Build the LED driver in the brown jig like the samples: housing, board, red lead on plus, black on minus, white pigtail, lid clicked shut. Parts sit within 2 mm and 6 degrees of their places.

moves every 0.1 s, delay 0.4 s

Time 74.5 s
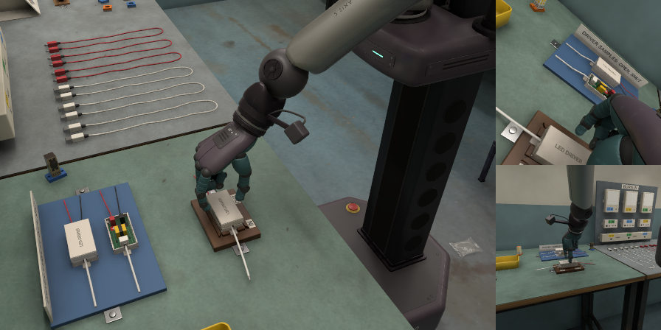C539 R489639402501600500408501460029t515516625i515577626m506544574r490540566l478539560e577527418

R509502505
R502506503
R499510501
R499513501
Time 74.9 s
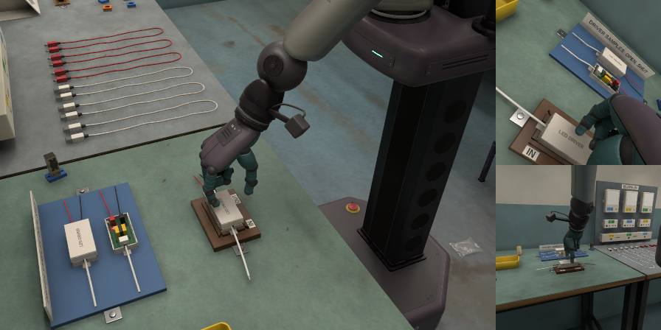C539 R494638406509599504409510460029t515516625i515577626m506544574r490540566l478539560e571517424

R501517502i499503500
R503517502
Ri499507501
Ri499508502
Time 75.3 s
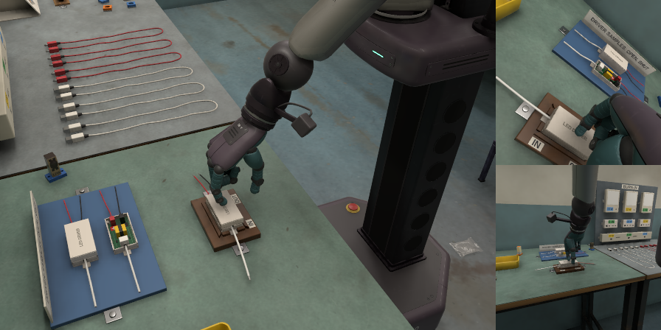C539 R495639406509600504409509460027t515516625i516574625m506544574r490540566l478539560e572520422

Ri500510502
Ri500511502
R504513504t500502499i500507502
R503503503500500501500
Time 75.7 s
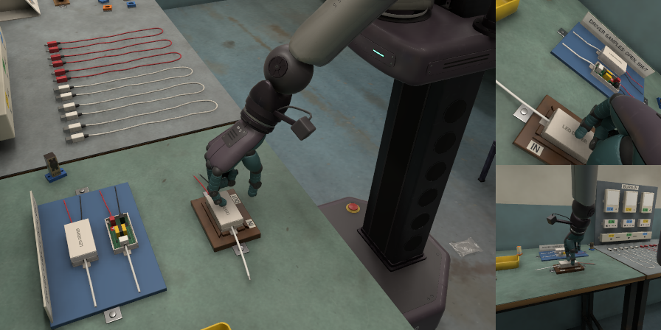C539 R494640405507600502408507461026t515517625i515572624m506544574r490540566l478539560e574522420

R502490502498500506500e529510495
R501474501498500507500i499507502e527494504
R499460501i500502501
R499457502i500498500
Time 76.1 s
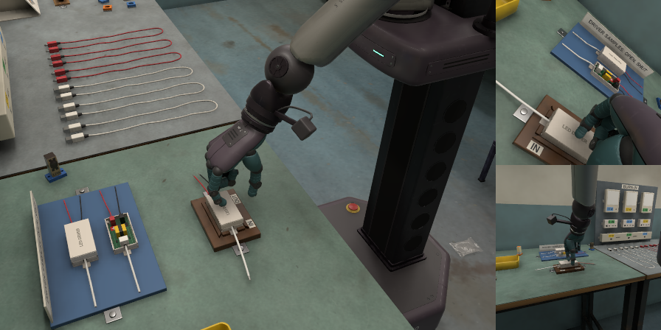C539 R494640406506600502408507461025t515518624i515572624m506544574r490540566l478539560e575523420

R500463502i500496499
R501469501e479455537
R501470500t500500501e487465533
R500468501e507480520
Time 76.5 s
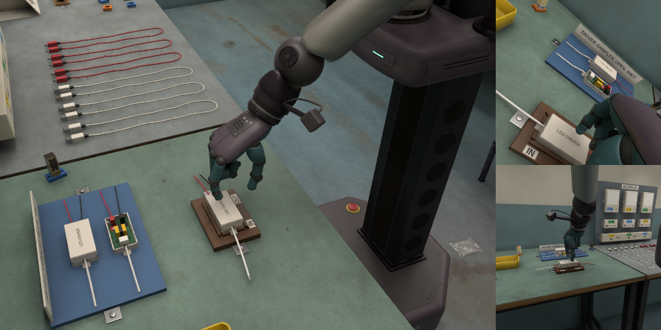C539 R494631405500600500408500461028t515519624i515579626m506544574r490540566l478539560e580516425

R500467501e524493508
R501471502e530501500
R501478502e524503499
R501487502e514503499
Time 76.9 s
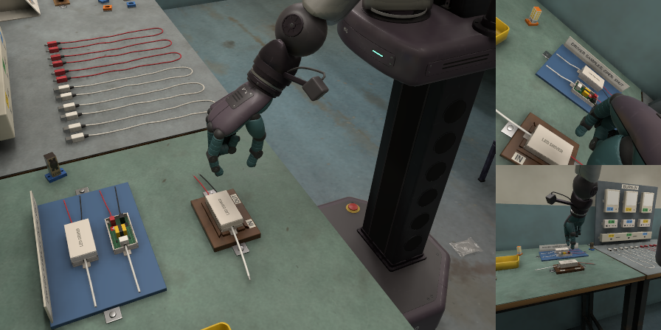C539 R494622405500600500408500461026t515519624i515575625m506544574r490540566l478539560e576504434

Re507502499
hold
R500499501
hold
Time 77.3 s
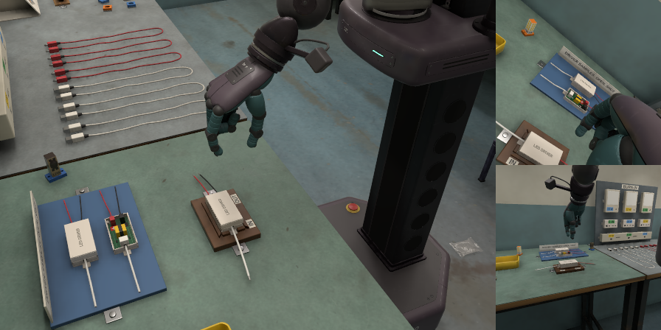C539 R494611405500600500408500461026t515519625i515575625m506544574r490540566l478539560e584503436

hold
hold
hold
hold
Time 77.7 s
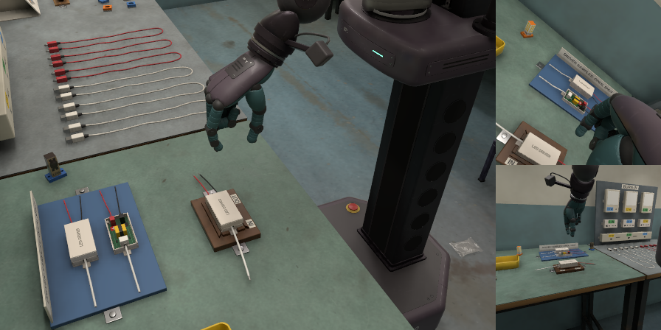C539 R494610405500600500408500461026t515519625i515575625m506544574r490540566l478539560e585503436

hold
hold
hold
hold
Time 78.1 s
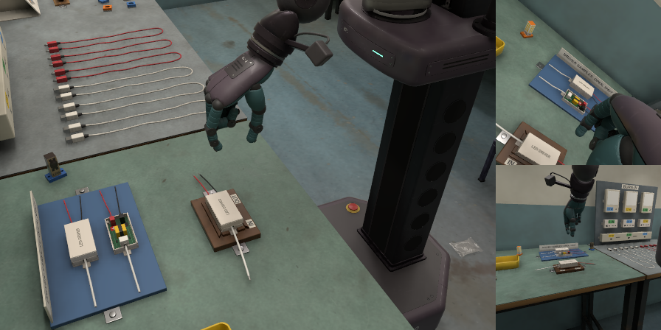C539 R494610405500600500408500461026t515519625i515575625m506544574r490540566l478539560e585503436

hold
hold
hold
hold
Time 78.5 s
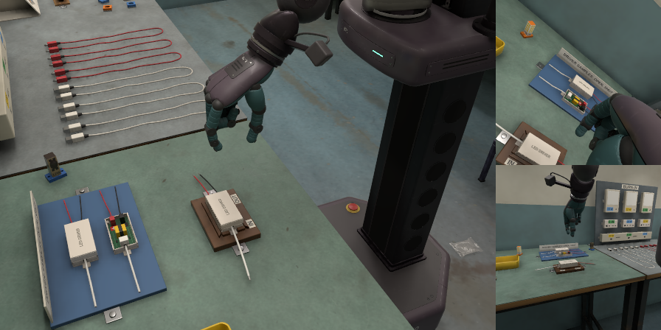C539 R494610405500600500408500461026t515519625i515575625m506544574r490540566l478539560e585503436

done
